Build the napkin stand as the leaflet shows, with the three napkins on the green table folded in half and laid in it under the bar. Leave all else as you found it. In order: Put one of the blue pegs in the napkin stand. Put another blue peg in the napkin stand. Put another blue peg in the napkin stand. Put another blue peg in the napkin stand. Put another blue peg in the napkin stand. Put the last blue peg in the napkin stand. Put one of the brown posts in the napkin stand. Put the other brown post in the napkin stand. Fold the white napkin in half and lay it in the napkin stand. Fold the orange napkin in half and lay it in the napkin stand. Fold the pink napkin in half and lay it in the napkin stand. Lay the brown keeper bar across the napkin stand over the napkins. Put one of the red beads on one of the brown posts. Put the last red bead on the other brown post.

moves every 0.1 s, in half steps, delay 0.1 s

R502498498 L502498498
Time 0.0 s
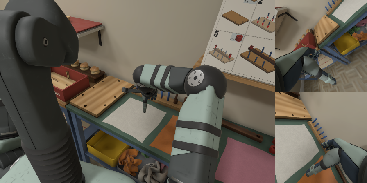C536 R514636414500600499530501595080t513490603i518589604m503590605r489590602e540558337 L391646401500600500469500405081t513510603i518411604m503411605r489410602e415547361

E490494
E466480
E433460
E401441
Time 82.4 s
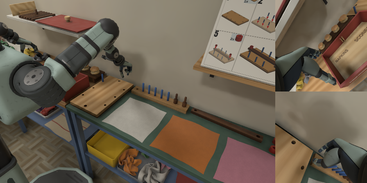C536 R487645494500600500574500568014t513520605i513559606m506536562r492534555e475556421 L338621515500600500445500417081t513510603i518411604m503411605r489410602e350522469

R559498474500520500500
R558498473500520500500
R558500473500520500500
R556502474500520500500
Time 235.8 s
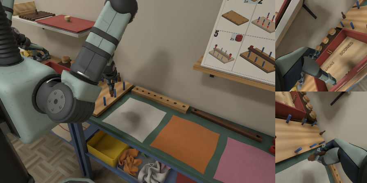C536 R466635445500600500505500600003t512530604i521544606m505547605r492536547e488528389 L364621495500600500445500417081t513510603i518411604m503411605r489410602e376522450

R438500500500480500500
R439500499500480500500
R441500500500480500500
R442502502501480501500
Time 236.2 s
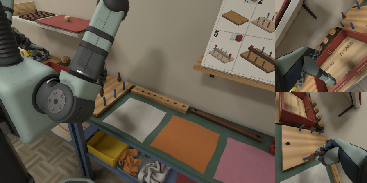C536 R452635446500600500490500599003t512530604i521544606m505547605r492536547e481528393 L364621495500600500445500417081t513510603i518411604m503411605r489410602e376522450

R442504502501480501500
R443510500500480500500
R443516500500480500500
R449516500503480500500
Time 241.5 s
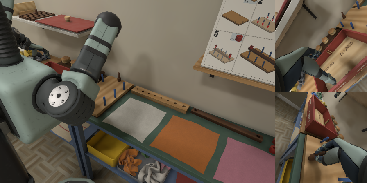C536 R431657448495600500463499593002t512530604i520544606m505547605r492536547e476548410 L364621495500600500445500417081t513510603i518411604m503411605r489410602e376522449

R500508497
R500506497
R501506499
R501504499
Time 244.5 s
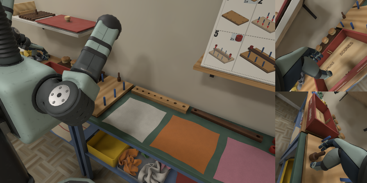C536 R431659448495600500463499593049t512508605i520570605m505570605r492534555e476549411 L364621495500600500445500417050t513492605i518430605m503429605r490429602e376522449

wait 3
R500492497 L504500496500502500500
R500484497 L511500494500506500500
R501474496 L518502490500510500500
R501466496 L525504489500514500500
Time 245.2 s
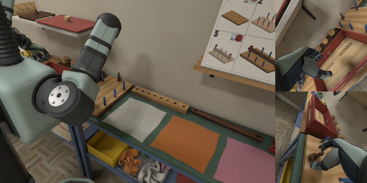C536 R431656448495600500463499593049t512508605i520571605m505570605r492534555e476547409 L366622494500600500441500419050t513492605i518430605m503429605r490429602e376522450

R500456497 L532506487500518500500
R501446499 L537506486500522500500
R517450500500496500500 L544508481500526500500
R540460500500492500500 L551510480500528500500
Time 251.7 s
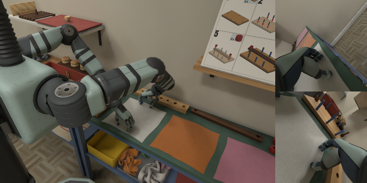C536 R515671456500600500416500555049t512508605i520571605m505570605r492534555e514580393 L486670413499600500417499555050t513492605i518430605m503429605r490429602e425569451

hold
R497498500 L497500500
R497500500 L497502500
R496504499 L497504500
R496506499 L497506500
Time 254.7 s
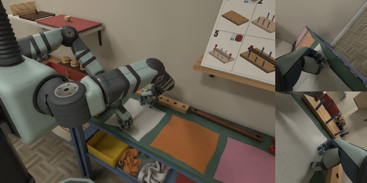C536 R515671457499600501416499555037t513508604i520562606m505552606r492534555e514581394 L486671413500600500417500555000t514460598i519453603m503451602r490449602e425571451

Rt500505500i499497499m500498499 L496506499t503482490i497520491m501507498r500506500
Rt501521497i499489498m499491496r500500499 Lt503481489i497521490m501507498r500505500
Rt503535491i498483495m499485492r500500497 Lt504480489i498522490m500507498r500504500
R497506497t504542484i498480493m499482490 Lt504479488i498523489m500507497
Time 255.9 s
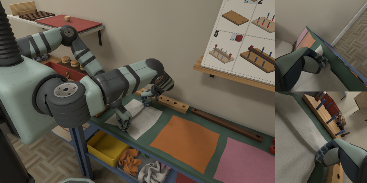C536 R514672457500600501416499555000t514532602i517544603m505535602r492534549e514581394 L486670413500600500417500555000t513462600i518455606m503456604r489460603e425570451

R501506496i498483492 Li497527486
Rt503530483 L497506500r500501499
Ri496482491r500501499
Rt502531482 Lt505473483m500509495
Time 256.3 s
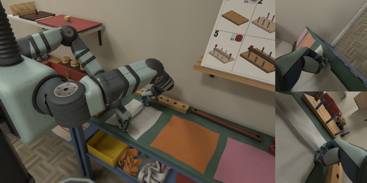C536 R515672457500600501416499555000t516532602i519544604m504531601r492535548e514581394 L486670413500600500417500555000t513462601i518455606m504456604r489461602e425570451

Lr500501500
R500506494m499494495r500501500 L497504500
Rt503531481i495481491m499497498
L497506500
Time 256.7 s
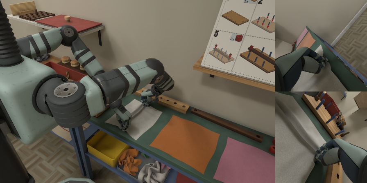C536 R515672457500600500416499555000t515534602i519544604m503523595r492536547e514581394 L486670413500600500417500555000t513462601i518455606m505456604r489461602e425570451

Ri495481491
Rt504530482m500500501
Rt505525484i493481490
R500506497t505525484
Ri493480490m500499499
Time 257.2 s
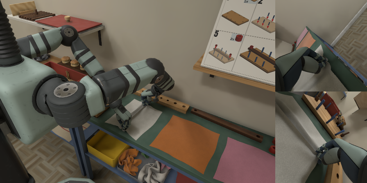C536 R515671457500600501416499555000t513541600i521543605m502523596r492536547e514581394 L486670413500600500417500555000t513462601i518455606m505456604r489461602e425570451

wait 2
R501502496 L497502500
R501496496 L497496500
R500488497 L496488499
R499480499 L496480496i496528485
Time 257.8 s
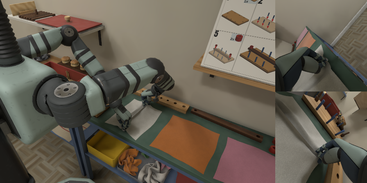C536 R515671456499600500416500555000t513547598i521541605m503524596r492536547e514579393 L487670414500600500417500555000t513462601i519454607m505456604r489461603e425569451

R499470501t504515490 L496472496
R497466500 L496466496
R499462501 L496464496
R500462500 L496464496
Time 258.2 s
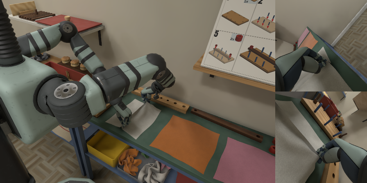C536 R514665456500600500416500555000t513548597i520540605m503524596r492536547e514573393 L487664414500600500417500555000t514462601i519454607m505456604r489461603e424564451

R500464500 L496464496
R499466501 L496468496
R499472501 L496474496
R499478501 L497478497
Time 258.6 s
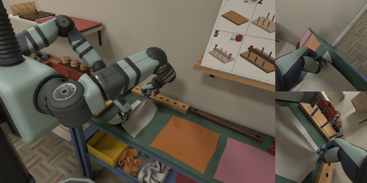C536 R515658456500600500417500555000t513548597i520540605m503524596r492536547e514568392 L486657414500600500416500555000t514462601i519454607m505456604r489461603e422558451

R499482501 L496484496
R500486500 L496488496
L496492496
hold
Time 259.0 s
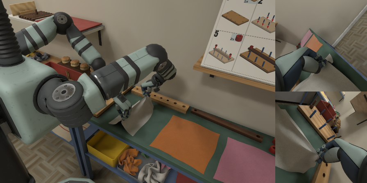C536 R515656456500600500416500555000t513548597i520540605m503524596r492536547e514567391 L487654414500600500416500555000t514462601i519454607m505456604r489461603e421557450

R499496501
hold
L496496496
R499490501 L496492496
R499484501 L497486497
R500478500 L497480497
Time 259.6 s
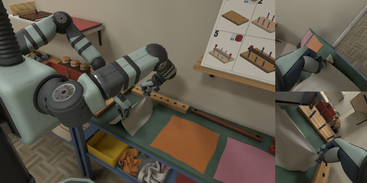C536 R515655456500600500416500555000t513548597i520540605m503524596r492536547e514565391 L487653414500600500416500555000t514462601i519454607m505456604r489461603e421556450

R499472499 L496474499
R499464499 L497466500
R499458501 L500460500
R499452501 L499452501
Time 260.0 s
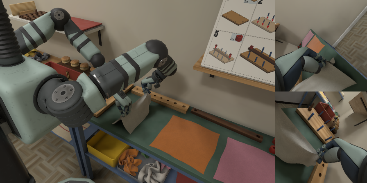C536 R515649456500600500417500555000t513548597i520539604m503524596r492536547e514561389 L487647414500600500417500555000t514462601i519454607m505456604r489461603e419551450

R497448503 L497448506t504473483
R496446504 L497446509
R496448507 L497450511
R496468504 L499468507m499510495
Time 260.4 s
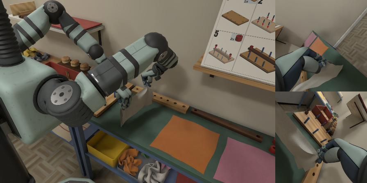C536 R515638457500600500417500555000t513549596i519536603m503524596r492536547e513554388 L487636416500600500416500555000t514461601i519454607m505456604r489462602e414543449

R496490501
R497498500
hold
hold
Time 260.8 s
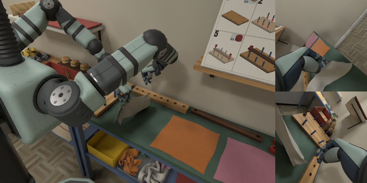C536 R515635458500600500417500555000t513549596i519536603m503524596r492536547e512554388 L487634416500600500416500555000t514461601i519454607m504456604r489462602e414543449

L496498499
Rt504512492i496489494m501503500r499500499
Rt502505497i498493495m500506501r499501498
Rt501498502i499496496m500509503
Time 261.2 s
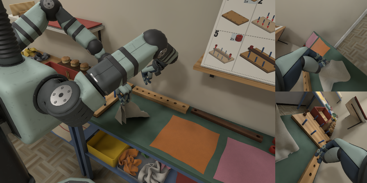C536 R514635458500600500417500555000t513550596i519537603m503525596r491536547e512554388 L487634416500600500416500555000t514461601i519454607m504456604r489462602e414543449

Rt499490506i501499498m500512506r500501498
Rt499482509i503504500m500515508
Ri502505501r500500501
Rt498486506r500499503
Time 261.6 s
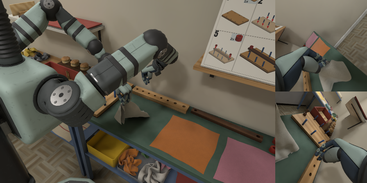C536 R515635458500600500417500555000t513545600i520538602m504535600r491537545e512554388 L487634416500600500416500555000t514461601i519454607m504456604r489462602e414543449

Rr500499504
Ri502502501m499505503r500499504
Ri502502501r500499503
hold
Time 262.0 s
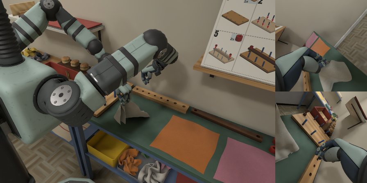C536 R514635458500600500417500555000t513545601i521539602m504536600r491536549e512554388 L487634416500600500416500555000t514461601i519454607m504456604r489462602e414543449

hold
Rt497488503
hold
hold
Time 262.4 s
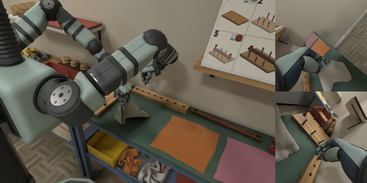C536 R514635458500600500417500555000t513543602i522540602m504536600r491535551e512554388 L487634416500600500416500555000t514461601i519454607m504456604r489462602e414543449

Ri501502501
Rt496488504
Ri502505502m499504502
Rt496485505i503510503m499508503r500499502
Rt496473505i504525504m500522506r500497517
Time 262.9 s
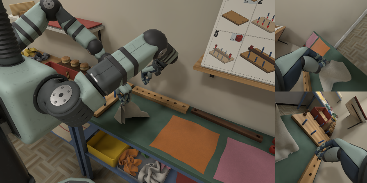C536 R515635458500600500417500555000t513538604i523544604m503538601r491535551e512554388 L487634416500600500416500555000t514461601i519454607m504456604r489462602e414543449

Rt496457500i500536502m499540506r499511541
Rt500463497i496536499m499541502r498546549
Ri496524497m500528499r498558533
Rt502486496i497510498m500514498
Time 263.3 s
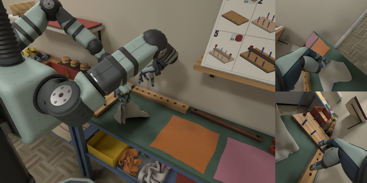C536 R514635458500600500417500555074t510496605i522584605m502582606r489570604e512554388 L487634416500600500416500555000t514461601i519454607m504456604r489462602e414543449

Ri497504499m501508498
Rt501496499i497501500r500506498
Rt500504502i497498500m500499499r500501499
R496504493t501511502i498492500m500494500r500496500
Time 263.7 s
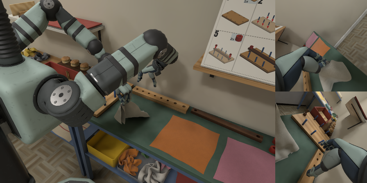C536 R514635458500600500417500555080t511490603i519587605m503589604r489589602e512554388 L487634416500600500416500555000t514461601i519454607m504456604r489462602e414543449

R491510486t501514502i499489501m500490501r500493500
R489518480t501512500i500489500m500489500r500490500
R487524476t501509499i500489500m500489500r500490500
R484530470t500508499i500495500m500489500r500489500
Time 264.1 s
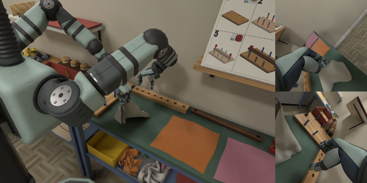C536 R513639454500600500417500555056t512506605i518573605m503576605r489579602e513553386 L487634416500600500416500555000t514461601i519454607m504456604r489462602e414543449

R481534465t500504500i500495500m500495500r500489500
R479542459t500503500m500495500r500495500
R477548455t500507500i500495500m500499500r500496500
R479552459t500499500i500499500r500499500
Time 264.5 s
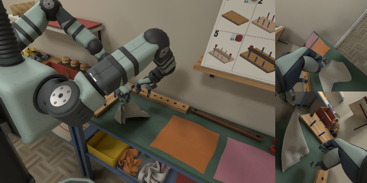C536 R509649445500600500417500555044t513512604i518568605m503569605r489570602e514553385 L487634416500600500416500555000t514461601i519454607m504456604r489462602e414543449

R481552468t500499500m500499500r500498500
R486550475t500498500
R490544482
R493536490
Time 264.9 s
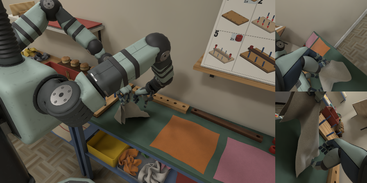C536 R506660440500600500417500555044t512511604i518568605m503568605r489568602e515557386 L487634416500600500416500555000t514461601i519454607m504456604r489462602e414543449

R496530496
R496520499
R497512500
R497506500
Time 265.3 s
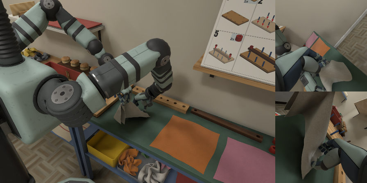C536 R506665439500600500417500555044t512511604i518568605m503568605r489568602e515561387 L487634416500600500416500555000t514461601i519454607m504456604r489462602e414543449

hold
hold
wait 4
R497504497
R497510497
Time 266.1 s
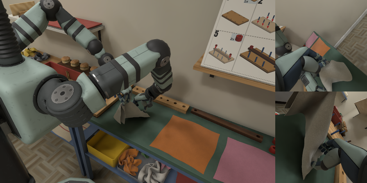C536 R506666439500600500417500555044t512511604i518568605m503568605r489568602e515562388 L487634416500600500416500555000t514461601i519454607m504456604r489462602e414543449

R497514497
R496512496
R496510496
R496508496
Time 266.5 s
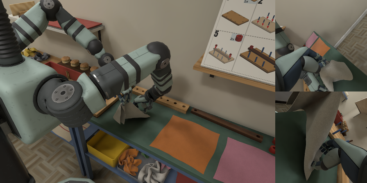C536 R506669439500600500417500555044t512511604i518568605m503568605r489568602e516564388 L487634416500600500416500555000t514461601i519454607m504456604r489462602e414543449

hold
hold
R497498500
hold
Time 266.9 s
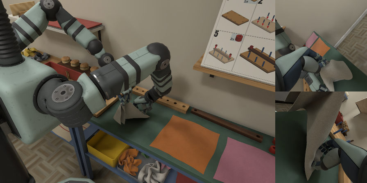C536 R505670438500600500417500555044t512511604i518568605m503568605r489568602e516565388 L487634416500600500416500555000t514461601i519454607m504456604r489462602e414543449

hold
R497500500
R497502500
R499504499
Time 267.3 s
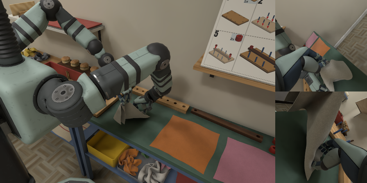C536 R505670439500600500417500555044t512511604i518568605m503568605r489568602e516565389 L487634416500600500416500555000t514461601i519454607m504456604r489462602e414543449

R499504499
R497504500
R496504499
hold
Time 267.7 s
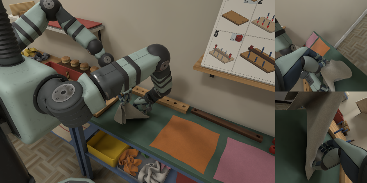C536 R505671439500600500417500555044t512511604i518568605m503568605r489568602e516566389 L487634416500600500416500555000t514461601i519454607m504456604r489462602e414543449

hold
hold
Rt500503500i500497500m500497500r500497500
R499502499t500505500i500495500m500495500r500495500
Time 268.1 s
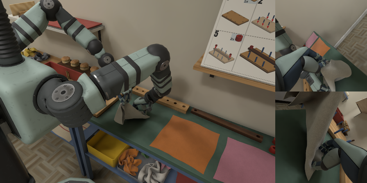C536 R505671439500600500417500555044t512511604i518568605m503567605r489567602e516566389 L487634416500600500416500555000t514461601i519454607m504456604r489462602e414543449

Rr500495500
Ri500495500m500496500r500495500
R497504500t500505500i500495500m500496500r500495500
Ri500495500m500496500r500495500
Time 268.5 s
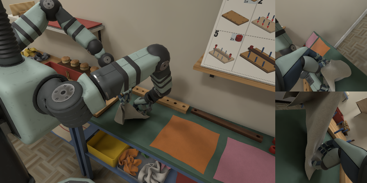C536 R506671439500600500417500555036t512513604i518562605m503562605r489561602e516566389 L487634416500600500416500555000t514461601i519454607m504456604r489462602e414543449

Ri500495500m500496500r500495500
Rt500505500i500495500m500496500r500495500
Rt500506500i500495500m500496500r500495500
R497502497i500495500m500496500r500495500
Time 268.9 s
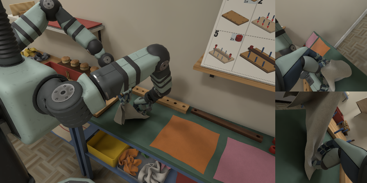C536 R506671439500600500417500555030t512513605i518557605m503557605r489555602e516566389 L487634416500600500416500555000t514461601i519454607m504456604r489462602e414543449

Rt500507500i500495500m500496501r500495500
Rt501507500i500495500m500496501r500495500
Rt501508500i500495500m500495500r500494500
Rt500508500i500495500m500494500r500494500
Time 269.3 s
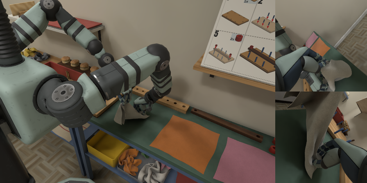C536 R506671438500600500417500555021t512517605i518551606m503552606r489549602e516566389 L487634416500600500416500555000t514461601i519454607m504456604r489462602e414543449

R497504500i500494500m500494500r500494500
Rt500503499i500494500m500494500r500494500
R496504499i499494500m500494500r500494500
R496502499i499494499m500494499r500495500
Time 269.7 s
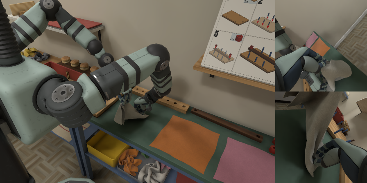C536 R505671439500600500417500555012t512520605i518545606m503545606r489541603e516566389 L487634416500600500416500555000t514461601i519454607m504456604r489462602e414543449

Ri500493498m500494499 Lt504473483
R500502497t501506499i500497499m501498499
Rt501516496i499493497m501497498
R499504499t502524492i498490495m501495497
